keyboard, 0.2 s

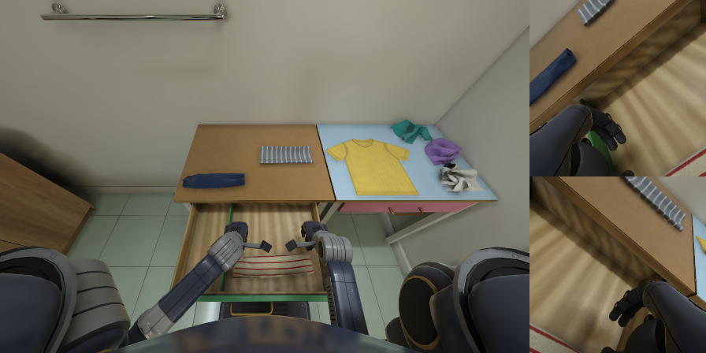R 159 686 190, 0 99 -14, 0 14 99, 33, tips 15 23 124, 23 70 126, 6 71 126, -10 40 66, -21 39 60. L -82 687 187, 0 99 -14, 0 -14 -99, 33, tips 15 -23 125, 24 -71 125, 6 -70 125, -10 -41 65, -22 -39 60. Base. Head 0 54. Camera 1448, 0 81 58, 100 0 0

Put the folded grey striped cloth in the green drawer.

R> d1 r8 w6 x1 L> d2 r8 w6
